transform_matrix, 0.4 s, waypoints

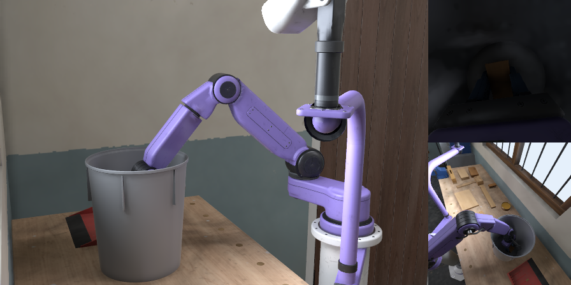R 494 173 34, 26 -11 -96, -40 -92 0, 43. Camera -112 1136 548, 36 -91 -21, -93 -37 0
matrix: 0.880 -0.399 0.257 0.494 -0.384 -0.917 -0.110 0.173 0.279 -0.002 -0.960 0.034; gripper: 0.043

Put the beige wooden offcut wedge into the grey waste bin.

matrix: 0.879 -0.400 0.259 0.494 -0.383 -0.917 -0.114 0.173 0.282 0.001 -0.959 0.031; gripper: 0.033
